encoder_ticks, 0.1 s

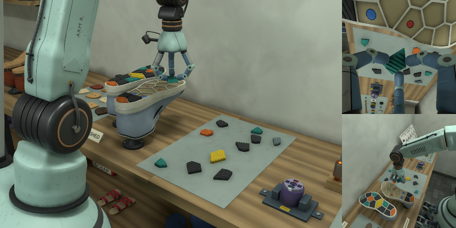R joints -14 3 106 -3 61 27, 397 96 212, 0 -1 -100, 98 -19 0, 32, tips 0 -27 133, 18 10 131, -21 13 132. Torso joints 184. Base. Camera -301 -620 542, 63 66 -41, 72 -70 0
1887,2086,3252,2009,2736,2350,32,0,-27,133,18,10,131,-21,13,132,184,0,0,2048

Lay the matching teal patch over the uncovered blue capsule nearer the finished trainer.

1817,2058,3300,2004,2724,2634,17,0,-20,129,17,9,130,-16,3,128,184,0,0,2048
